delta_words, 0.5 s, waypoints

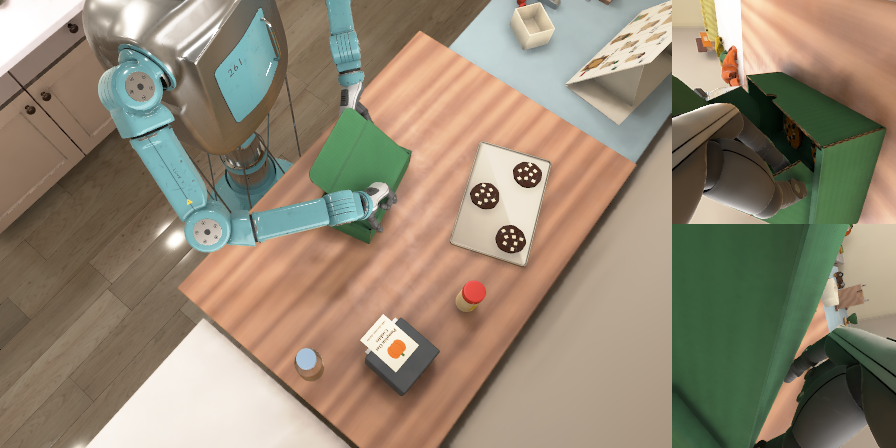R 99 1280 525, 41 89 -20, 44 0 90, 47, tips 16 4 124, 15 89 126, 6 44 74. L 61 1250 738, 65 68 -33, 53 -10 84, 0, tips 18 -39 124, 16 -56 126, 7 -45 63. Base. Camera 2250, -2 93 36, 100 2 0

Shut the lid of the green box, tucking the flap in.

R down 2 tipaway 0 close 1t500500500i500500500m500500500 L right 1 near 1 tipleft 1 open 10t498511501i499490500m500501508 B500500500
